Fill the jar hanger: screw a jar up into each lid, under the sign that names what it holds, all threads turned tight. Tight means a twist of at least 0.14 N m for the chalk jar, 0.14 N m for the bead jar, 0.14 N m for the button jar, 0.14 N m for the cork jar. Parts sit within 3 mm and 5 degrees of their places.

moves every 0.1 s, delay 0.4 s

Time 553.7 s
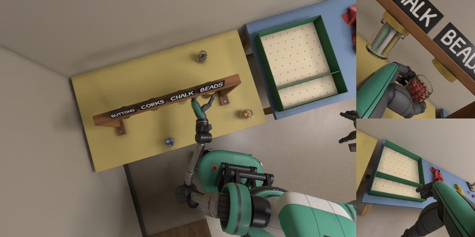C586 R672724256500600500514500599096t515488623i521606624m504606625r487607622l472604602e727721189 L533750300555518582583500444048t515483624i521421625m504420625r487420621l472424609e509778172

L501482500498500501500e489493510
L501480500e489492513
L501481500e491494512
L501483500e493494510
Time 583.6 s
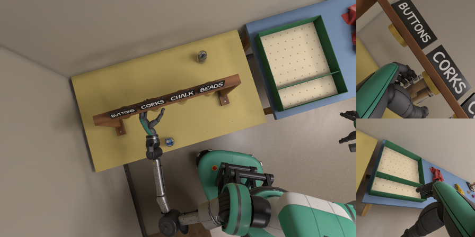C586 R672724256500600500514500599096t515488623i521606624m504606625r487607622l472604602e727721189 L471741281552492585585500448065t515494625i521413625m504414626r488413622l473413609e490749147

Li500501500m500501500r500501500l500503500
L501500499500499500500t500489498i500506499m500502499r500502500l500503500
L502500499500494500500t501480497i500511499m500504499r500503499
L502500498500488500500t501477496i500513499m500506499r500504499
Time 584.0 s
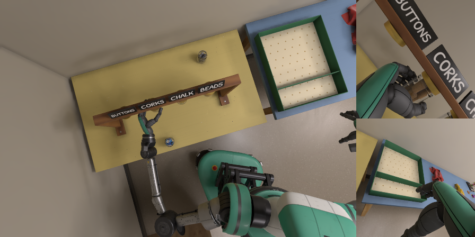C586 R672724256500600500514500599096t515488623i521606624m504606625r487607622l472604602e727721189 L471741281559492581581500441052t515486624i521419626m504419626r488419622l473419609e486742149

L502500497500481500500t501481497i500511499l500502500
L503501497500475500500t501483497m500507499
L503502497499472499500t500486498i500510499m500506499r500503500e541561514
L504502498499472499500t500488498i499508499m500505499
L504502498500472499500t499490498i499507499m500504499r500502500
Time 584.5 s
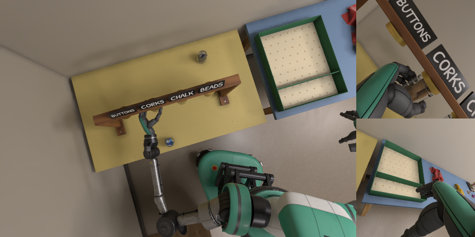C586 R672724256500600500514500599096t515488623i521606624m504606625r487607622l472604602e727721189 L471741282552492585586501448048t515482624i521419626m504419625r487419621l473421609e489747147

L504502499500472499500t499491498e548544539
L504503499500472499500t499492499e545533542
L504503499500472499500i500506499e544525544
L504503500500472499500t498490499m500503500e541518546
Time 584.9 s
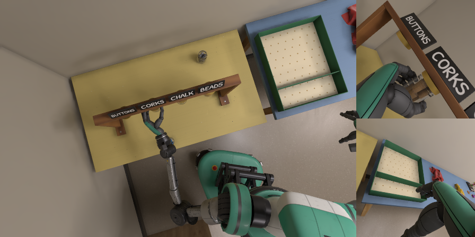C586 R672724256500600500514500599096t515488623i521606624m504606625r487607622l472604602e727721189 L471740282516492598599501484048t516483624i521420626m504420625r487419622l473421609e505771153

L504503501499472499500e533510545
L505502501499472499500e517502542
L504502501500472499500e508497539
L503502501500477499500e507495534
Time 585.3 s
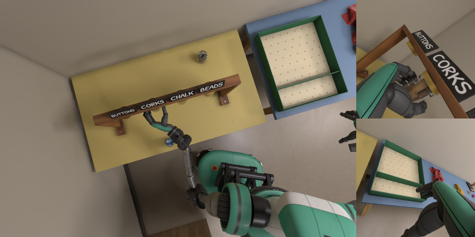C586 R672724256500600500514500599096t515488623i521606624m504606625r487607622l472604602e727721189 L471740282476491597597501524049t517484624i521420625m504420625r488419622l473422609e524786170

L503502500500483500500t497493499i499505500l500501500
L502502500500490500500t499497500i500502500m500501500r500501500l500501500
L501502499500494499500t500501500i500499500m500499500r500499500l500499500
L501502499500497499500t500501500i500498500m500498500r500498500l500498500
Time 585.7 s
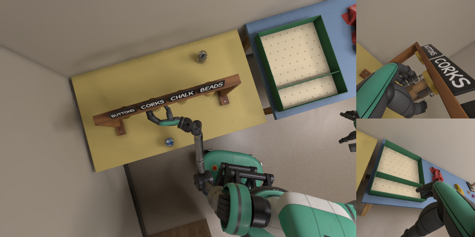C586 R672724256500600500514500599096t515488623i521606624m504606625r487607622l472604602e727721189 L471740282440492580580500560049t517484625i522420625m505420626r488419622l473422609e533788188

Lt500501500i500498500m500497500r500497500l500497500
L499500499500507500500t500502500i500497500m500497500r500497500l500497500
L498500498500517500500t499507500i500495500m500495500r500495500l500492500
L496499496500526500500t499508500i500494500m500495500r500495500l500490500
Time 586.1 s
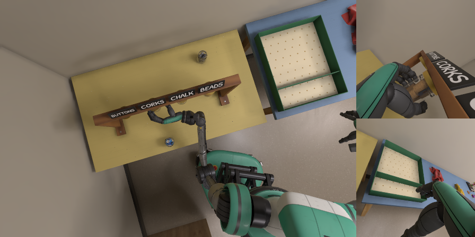C586 R672724256500600500514500599096t515488623i521606624m504606625r487607622l472604602e727721189 L472740282427492568568500573051t517485625i522419625m505419626r487419622l473423609e535786196

L495499496500532500500t498506500i500497500l500493500e476500447
L496499496501534500500i499499500e467493443
L496498497501535500500l500499500e461483442
L495498498500535501500e455472443
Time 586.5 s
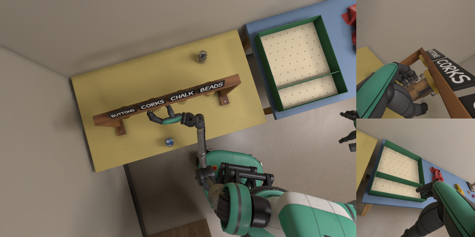C586 R672724257500600500514500599096t515488623i521606624m504606625r487607622l472604602e727721189 L472741282435492576576500565058t517488625i522415625m505415626r487415622l473418609e534787191

L495498499500535501500e449458446
L495498499500535500500
L494497500500535500500
L494497501500533500500
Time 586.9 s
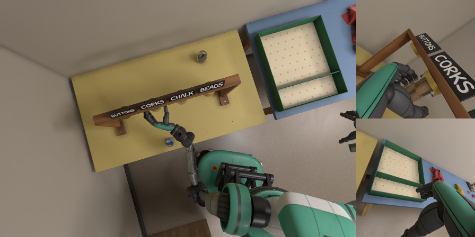C586 R672724256500600500514500599096t515488623i521606624m504606625r487607622l472604602e727721189 L471741281478492597597500522067t515494625i521412625m505412626r487412622l473410609e521785168

L496498502500528500500t500499500i500503500m499503500r500503500l500502500
L497499502500520500500t500493500i500508500m499508500r500508500l500507500
L498499501500513500500t500490500i500512500m500512500r500512500l500510500
Lt500490500i500510500m500511500r500510500
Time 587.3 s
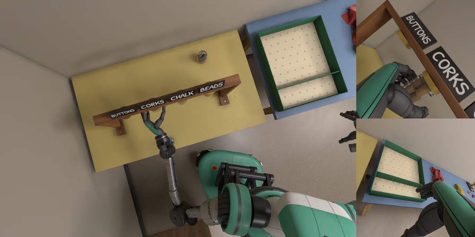C586 R672724256500600500514500599096t515488623i521606624m504606625r487607622l472604602e727721189 L471741281529492595596500471067t515494625i521412625m505412626r487412622l473410609e499763149

L501499499500500500500t500502500i500501500m500500499r500501500l499502499
L503499499500497500500t500495499i500503499m500501498r500502499l499501500
L503499498500496500500t501481497i500510499m500504498r500503499
L502499498500492500500t502469493i500517497m500509498r500505499l500501500
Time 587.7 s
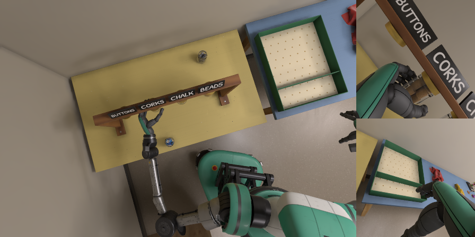C586 R672724256500600500514500599096t515488623i521606624m504606625r487607622l472604602e727721189 L471741282557492582582500442055t515489625i521419626m504419626r487419622l473418610e486742148

L502500498500487500500t502473493l501502500
L503501497500479500500t502470492i500521496m501513498
L504501496500473500500t502471493l500502500e541565509
L505502497500470500500t501472493i499520497e549567522
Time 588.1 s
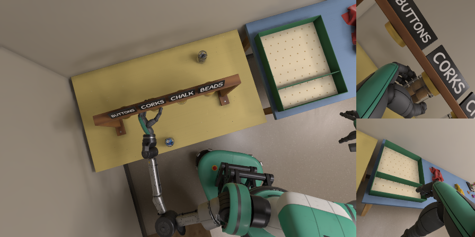C586 R672724256500600500514500599096t515488623i521606624m504606625r487607622l472604602e727721189 L471741282556492583583500444050t515484624i521420625m504419625r487420622l472421609e487743148

L505502498499469499500t501474494i499518497m500511498
L505502498499469499500t500477495i499516498l501502500
L505502499500469499500t499479496i499515498m500509498r501504500e555541547
L505503499500469499500t499481496i499514498e551530549
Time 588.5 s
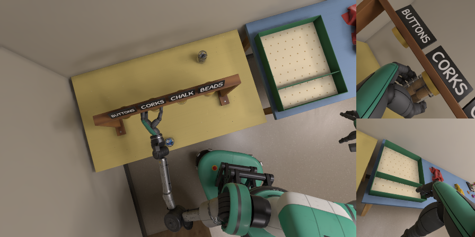C586 R672724256500600500514500599096t515488623i521606624m504606625r487607622l472604602e727721189 L471740282531492595595501469048t516483624i522420625m504421626r487420621l472422609e498762149

L506503500500470498500t498482497i499513498r500503500e543519549
L506503501500469498500t498482497m500508498e525508545
L505503501500470499500e516501544
L505502501500473499500t498480497m499509498e515498541
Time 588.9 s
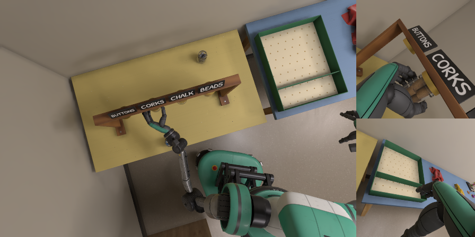C586 R672724256500600500514500599096t515488623i521606624m504606625r487607622l472604602e727721189 L471740282488492599599501513048t517484624i522421626m504421626r487421621l473423609e520784165

L504502501500477498500
L504501501500482499500t497479496i499514498r500504499l500501500
L504501500500487499500i499513498
L504501498500492499500t498482497
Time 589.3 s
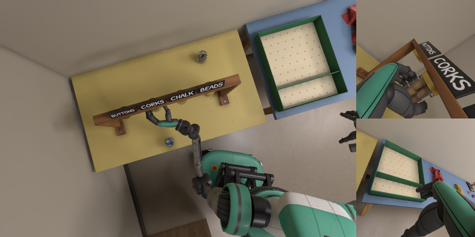C586 R672724256500600500514500599096t515488623i521606624m504606625r487607622l472604602e727721189 L471740282448491585585501553049t517485624i522421626m505421626r488421622l473424609e531788184

hold
Lt498483497i499512498
L503500498501498499500
Lt498484497
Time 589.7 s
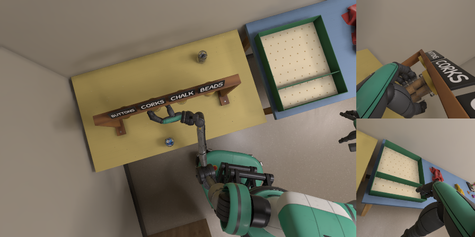C586 R672724257500600500514500599096t515488623i521606624m504606625r487607622l472604602e727721189 L471740282428492569569501572047t516483624i521422626m504422626r487421622l473425609e535787196

Lr501503500
L504501497t499488498i500509499m500506498r501502500
Lt499496500i500503500m500502500r500501500e499500500
L504502497t500501500i500499500m500499500r499500500l500499500
L505503497i500499500m500499500r499499500l500498500e498500499
L505503497t499501500i500498500m500498500r500498500l500497500
L503505498t499501500i500498500m500498500r500497500l500497500
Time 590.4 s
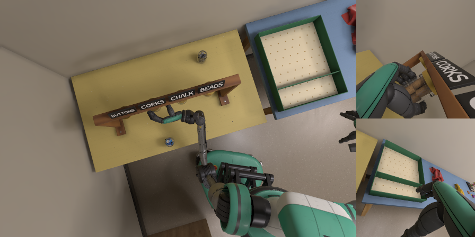C586 R672724256500600500514500599096t515488623i521606624m504606625r487607622l472604602e727721189 L471740282427491568568501573047t516484624i521422626m504422626r488421622l473425609e535786197

L501510499t499505500i500495500m500495500r500494500l500493500
L500518499500500499500t499511500i500490500m500489499r500490500l500489500
L498525498499502499500t500513500i500488500m500487499r500488500l500487498
L496529493499506499500t500509500i500492499m500491499
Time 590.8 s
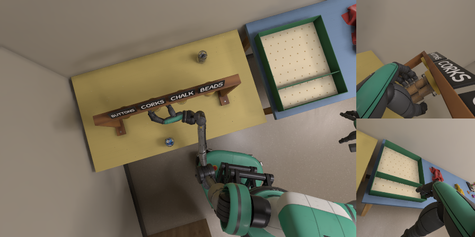C586 R672724256500600500514500599096t515488623i521606624m504606625r487607622l472604602e727721189 L472741281426492567567501574052t516487624i521419626m504419626r487419622l473423609e534786196

L494529487498510499500m500497500r500496499l500495498
L492526479496515498500
L491521472495520497500l500499500e486497434
L491517467495523496500e482488425
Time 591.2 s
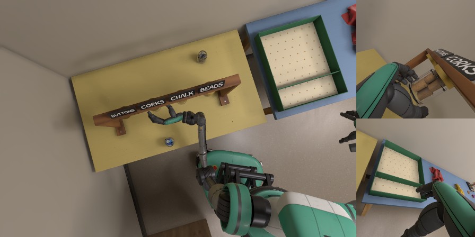C586 R672724256500600500514500599096t515488623i521606624m504606625r487607622l472604602e727721189 L472749281427493568568500574072t515496625i521409626m504409626r487409622l473411609e535788192

L492514464495525497500
L493513461495526497500l500498499
L495513459495526497500e488456422
L499514456496525498500e497451429
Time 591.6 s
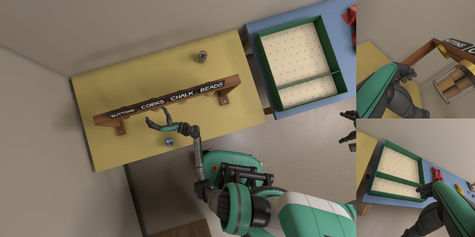C586 R672724256500600500514500599096t515488623i521606624m504606625r487607622l472604602e727721189 L469760273443499582582502557080t515501625i521406625m504406626r487405621l472406607e531789171

L501516453496524498500l500501501e514456442
L504518451497524499500e527466456
L506520451498523500500l500501500e526471467
L508526454498523501500l500499500e515475477
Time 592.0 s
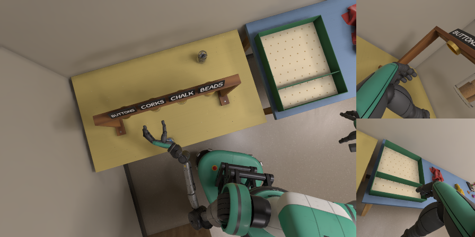C586 R672724256500600500514500599096t515488623i521606624m504606625r487607622l472604602e727721189 L467767258477507597597500523080t515501625i521406625m504406626r487405621l472405607e525775137

L509529460498522502500e504480486
L509530468498520502500l500500501e498488493
L508529477498518502500l501500500
L506523486498514501500l501500500
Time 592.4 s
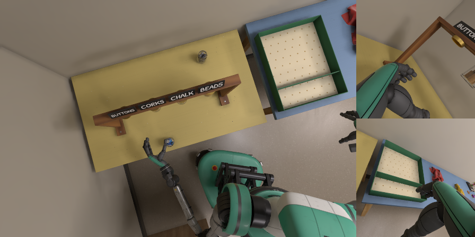C586 R672724256500600500514500599096t515488623i521606624m504606625r487607622l472604602e727721189 L470775237512512599599499488080t515501625i521406625m504406626r487405621l472406607e533759117

L504516492498509501500l500499500
L502508497
hold
hold
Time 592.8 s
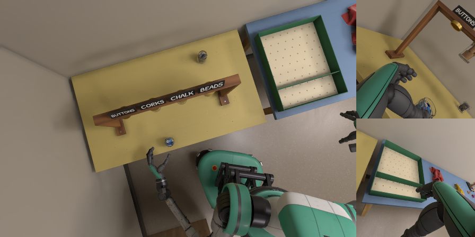C586 R672724256500600500514500599096t515488623i521606624m504606625r487607622l472604602e727721189 L475787223540516590592500460080t515501625i521406625m504406626r487405621l473405607e533754114

L504502505t500498500i500504501m500502500r500504500
L507505510t500496500i500506501m500504500r500506500l500502501
L512508517t500496500i500505500m500504500
L514510522t500496500m500504500l500502501
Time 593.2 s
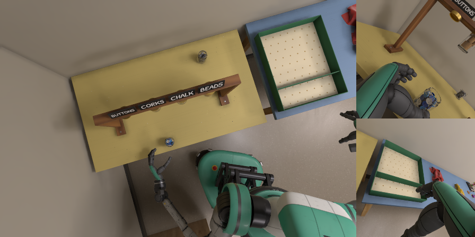C586 R672724256500600500514500599096t515488623i521606624m504606625r487607622l472604602e727721189 L476791220547517587588500452080t515501625i521406625m504406626r487405621l473405607e530753114

L515510524t500494501m500501500l500503501
L513508522t500499500m500502500l500502501
L510506518t500497500i500503500l500502501
L508505514t500492499i500506500m500503499r500506500l500506501
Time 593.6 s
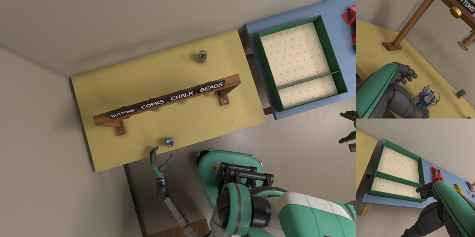C586 R672724256500600500514500599096t515488623i521606624m504606625r487607622l472604602e727721189 L479794224547517587588500453072t515497625i521411626m504409626r487410621l472406607e531755115

L505503510t500499499i500505500m500504499l500507501
L503502506t500495500i500505500m500509500r500510500l500510500
L502501503t500496500i500505500m500510500r500505500l500504500
Lt500496500i500501500m500505500r500505500l500504500
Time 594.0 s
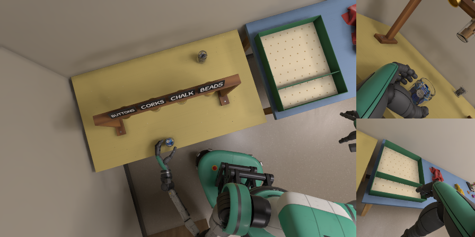C586 R672724256500600500514500599096t515488623i521606624m504606625r487607622l472604602e727721189 L485797234547517587588500452067t515494625i521412625m504412626r487411621l472409608e530760119

Lt500496500i500499500m500499500r500499500
Lt500494500i500503500m500501500r500501500l500504500
L500499500t501484498i499510499m500505499r500502500
L499496500t501475495i499514498m500508498
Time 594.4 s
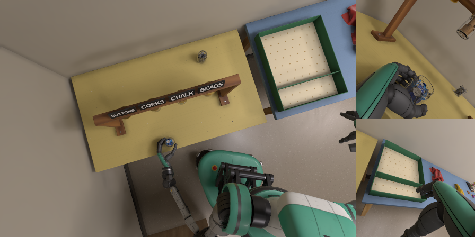C586 R672724256500600500514500599096t515488623i521606624m504606625r487607622l472604602e727721189 L486798237547517587588500453053t515488624i521419625m504420625r487420621l473419609e529761120

L499492500r501504500
L496485503500499500500t502474494i500515498m501510498l500503500
L491479507500498499500
L484473512500496499500
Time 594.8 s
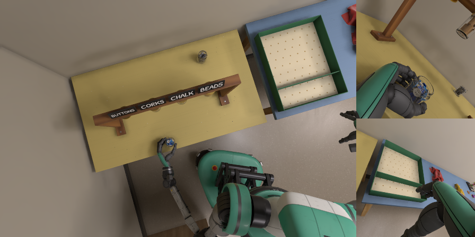C586 R672724256500600500514500599096t515488623i521606624m504606625r487607622l472604602e727721189 L486798237547517587588500453049t515485624i521421625m504421625r487421621l472423609e529761120

L477469517500494500500
L472467522500491500500
L468466525501490499500
L466466527501489499500
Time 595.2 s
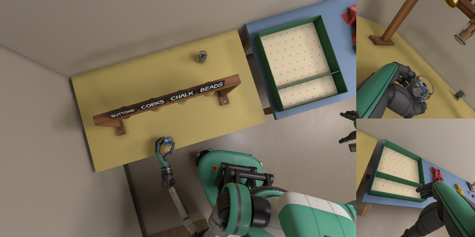C586 R672724256500600500514500599096t515488623i521606624m504606625r487607622l472604602e727721189 L483791239545517588589499454048t516484624i521421625m504421625r488421622l472426609e527759119

L465466527500488500500
L465466526500488501500e472496521
L465466526501488501500e475501525
L466467527500488500500e476502527
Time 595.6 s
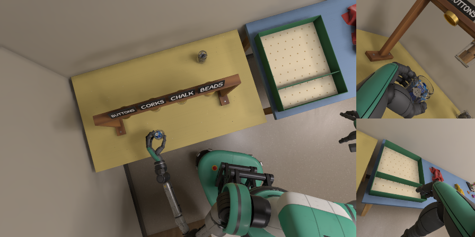C586 R672724256500600500514500599096t515488623i521606624m504606625r487607622l472604602e727721189 L470777249534517593594499466048t516484624i521421625m504421625r488421622l472426609e516755122

L466467527500488500500e477503530
L470471523500490500500e480502529
L474476519500491500500e483499525
L481482513500493500500e488498519
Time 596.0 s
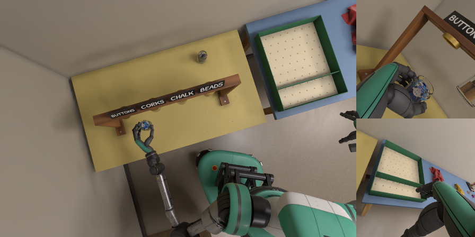C586 R672724256500600500514500599096t515488623i521606624m504606625r487607622l472604602e727721189 L455763261517517597598500482048t516484624i521421625m504421625r488421622l472426609e503752131

L488487508500496501500
L494494503
L499497501500499500500
Lt500474495r500504499
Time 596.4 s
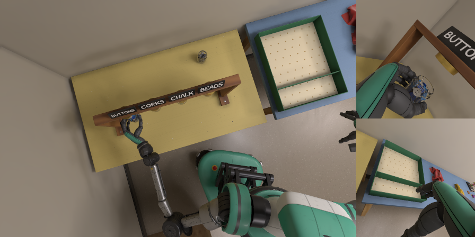C586 R672724256500600500514500599096t515488623i521606624m504606625r487607622l472604602e727721189 L442752270504517598600500496048t516484624i521421625m504421625r488421622l472426609e494752142

L500500500
L500499500
L500495500
L500490500499500501500
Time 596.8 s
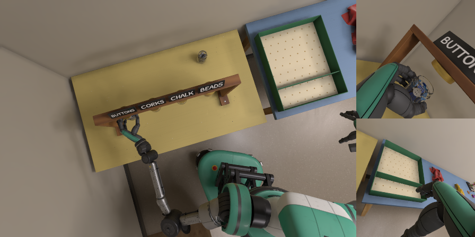C586 R672724256500600500514500599096t515488623i521606624m504606625r487607622l472604602e727721189 L440750272501517598600500499048t516484624i521421625m504421625r488421622l472426609e492751145

L500484500498500502500
L501480501
L500481501499500501500
L500485500
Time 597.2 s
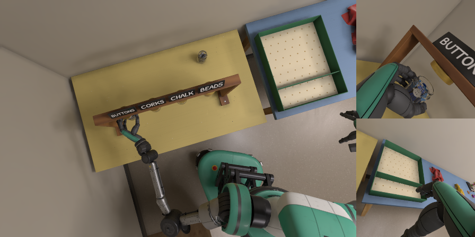C586 R672724256500600500514500599096t515488623i521606624m504606625r487607622l472604602e727721189 L440749272501517598600500499048t515485625i521422625m504422625r487422621l472426609e492751146

L500487500e498497500
L500488499e499500501
L500491499e500501501
L501493500
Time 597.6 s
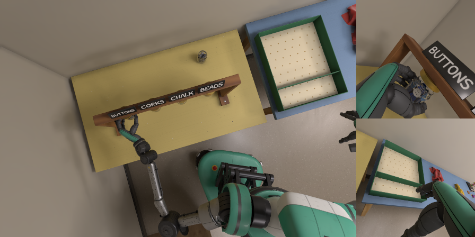C586 R672724256500600500514500599096t515488623i521606624m504606625r487607622l472604602e727721189 L440742272501520598600502499048t515485625i521422625m504422625r487422621l472426609e490747146

L502496500500496500500
L502498500500491500500
L503499500500485500500
L504500501500480500500e500516520
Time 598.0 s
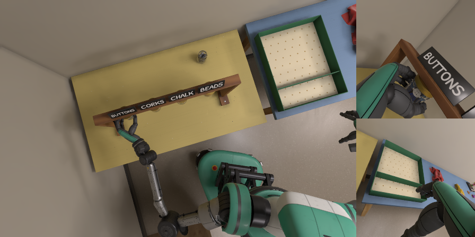C586 R672724256500600500514500599096t515488623i521606624m504606625r487607622l472604602e727721189 L440738272501520598600502499048t515485625i521422625m504422625r487421621l472426609e489746146

L505501501500478500500e496510524
L505501502500477500500e493504527
L504502502500477500500e492502531
L504502502499477500500e496507536
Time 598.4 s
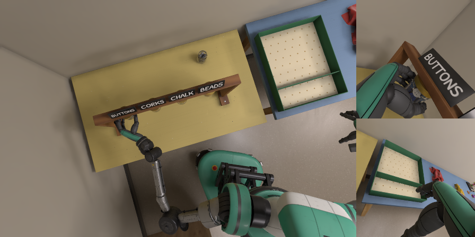C586 R672724256500600500514500599096t515488623i521606624m504606625r487607622l472604602e727721189 L440738272485520597599502515048t515485625i521422625m504422625r487421621l472426609e490751149

L504502502499477500500e499510539
L503502502499478500500e502510541
L503503501499483500500e505510534
L502504501500488499500e507510525
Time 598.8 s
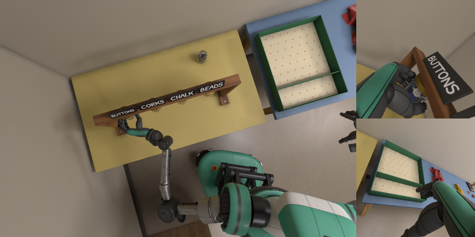C586 R672724256500600500514500599096t515488623i521606624m504606625r487607622l472604602e727721189 L440738272453519586588502547048t516485625i521421625m504421625r488421621l472426609e488753160

L501505500500493499500e507509514
Le506508506
L500505500499500499500
hold
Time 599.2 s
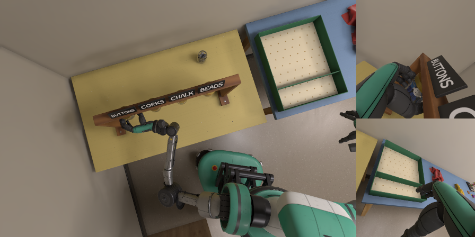C586 R672724256500600500514500599096t515488623i521606624m504606625r487607622l472604602e727721189 L440738272431519570572502570048t516485625i521421625m504421625r488421621l472426609e488758177

hold
L500506500499499499500t500486498i500507499m500504499r500502500e504505502
L500506501499498499500t499500500i500500501m500501500r500500501e506507506
L500506501500498499500t500501500i500499500m500499500r500499500l500499500e506507506
